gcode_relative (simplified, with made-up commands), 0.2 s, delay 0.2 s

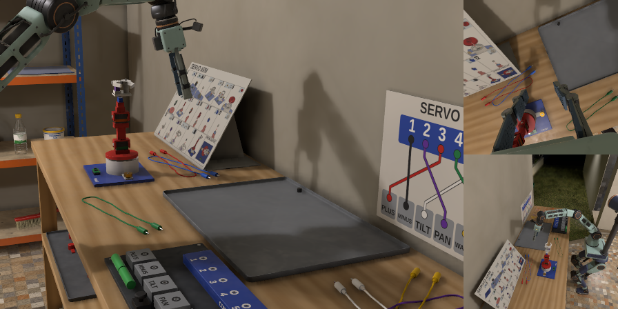R 659 214 284, 23 -4 -97, -13 -99 1, 65. Base. Camera 91 -1402 540, 39 88 -25, 91 -40 1

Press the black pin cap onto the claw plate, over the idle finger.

G91 G1 X38.9 Y-29.3 Z-24.7 A-0.7 B-6.0 C-1.7 S38.3
